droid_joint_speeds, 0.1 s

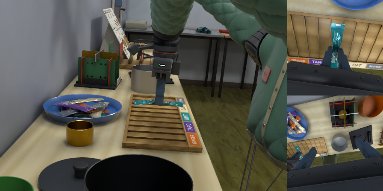R joints 138 57 -111 114 121 -98 55, 614 -293 309, 0 0 -100, 0 -100 0, 110. L joints 119 35 -108 137 -76 73 -94, 482 45 66, 3 0 -100, -18 -98 -1, 17. Torso joints 449. Camera 579 915 328, -6 -96 -28, -100 4 6

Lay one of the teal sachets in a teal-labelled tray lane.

[0.00, 0.00, 0.00, 0.00, 0.00, 0.00, 0.00, 0.00, -0.02, -0.01, -0.01, 0.02, -0.03, -0.01, 0.03, 0.85, 0.000]
